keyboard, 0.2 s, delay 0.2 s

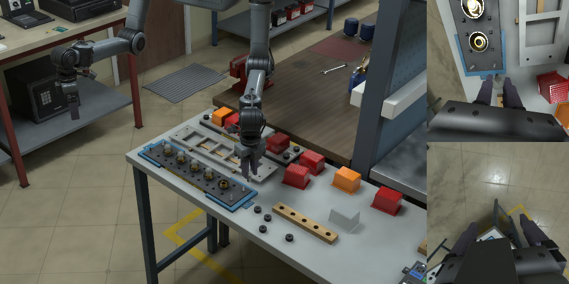R -521 946 1611, 0 100 0, -33 0 95, 94. L 110 1052 1363, 1 100 0, 85 -1 52, 25. Base. Camera 1154, -1 56 83, 100 1 0

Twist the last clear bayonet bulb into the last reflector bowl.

L> a30 f7 w9 q3 x1
